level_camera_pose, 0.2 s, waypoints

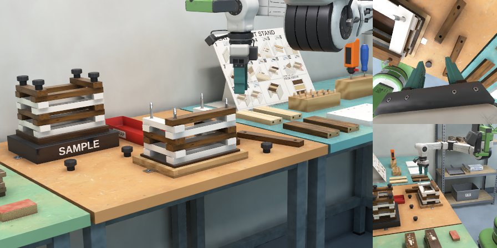R 142 308 1699, 0 100 0, 21 0 98, 48. Base. Camera 1280, -1 23 97, 100 3 0
R536577675500600500521500598048 B500500500

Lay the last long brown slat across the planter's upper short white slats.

R546587688500600500551500586048
